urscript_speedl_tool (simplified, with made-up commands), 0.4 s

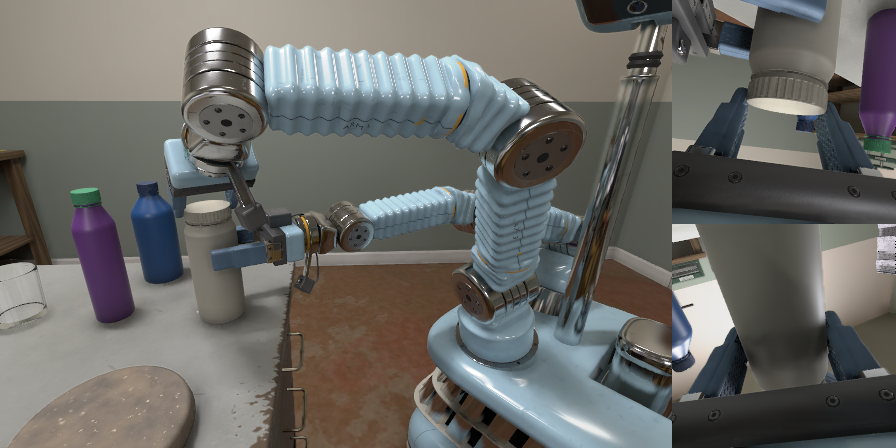R -178 202 455, -90 0 -44, 44 0 -90, 69. L -186 128 458, -41 64 65, -84 1 -54, 63. Camera 312, 0 34 94, 100 0 0

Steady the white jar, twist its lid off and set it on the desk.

right: speedl(in_tool([0.000, 0.000, 0.000, 0.00, 0.00, 0.00]), a=5)
right: rq_move(90)
left: speedl(in_tool([0.000, 0.003, -0.002, -0.47, 0.00, -0.38]), a=5)
left: rq_move(109)
